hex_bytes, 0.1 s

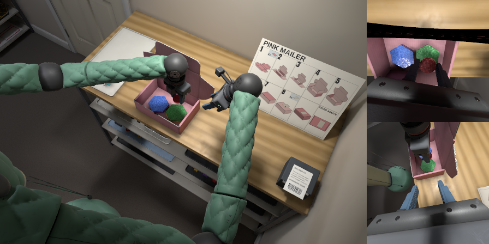R 87 867 569, -50 82 28, 56 6 83, 50. L -40 979 663, 0 100 0, 72 0 -70, 41. Base. Camera 1095, -1 87 48, 100 2 0

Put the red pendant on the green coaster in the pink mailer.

8008008008008008008C77FE802849800800800AFA800800800
